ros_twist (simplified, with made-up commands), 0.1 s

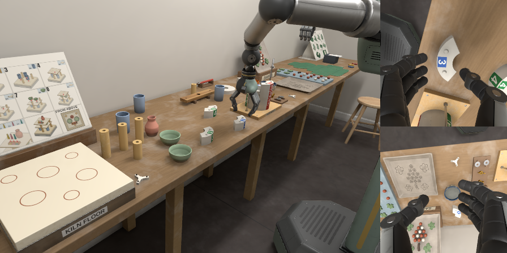R 501 -369 352, 0 0 -100, 0 100 0, 49, tips 0 -35 144, 23 33 146, 0 33 146, -23 33 146. L 462 315 90, -1 1 -100, 95 31 0, 54, tips 0 37 145, 23 -35 146, 0 -35 147, -23 -35 147. Base. Camera -112 1311 536, 60 -67 -44, -73 -68 5

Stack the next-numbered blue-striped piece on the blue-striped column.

right_twist: {linear: {x: 0.000, y: 0.000, z: 0.000}, angular: {x: 0.00, y: 0.00, z: 0.00}}
right_gripper: {position: 0.050}
right_thumb: {thumb_x: 0.000, thumb_y: 0.000, thumb_z: 0.000}
right_index: {index_x: 0.000, index_y: 0.000, index_z: 0.000}
right_middle: {middle_x: 0.000, middle_y: 0.000, middle_z: 0.000}
right_ring: {ring_x: 0.000, ring_y: 0.000, ring_z: 0.000}
left_twist: {linear: {x: -0.003, y: -0.005, z: -0.067}, angular: {x: 0.00, y: 0.00, z: 0.00}}
left_gripper: {position: 0.055}
left_thumb: {thumb_x: 0.000, thumb_y: 0.000, thumb_z: 0.000}
left_index: {index_x: 0.000, index_y: 0.000, index_z: 0.000}
left_middle: {middle_x: 0.000, middle_y: 0.000, middle_z: 0.000}
left_ring: {ring_x: 0.000, ring_y: 0.000, ring_z: 0.000}
cmd_vel: {linear: {x: 0.000, y: 0.000}, angular: {z: 0.00}}
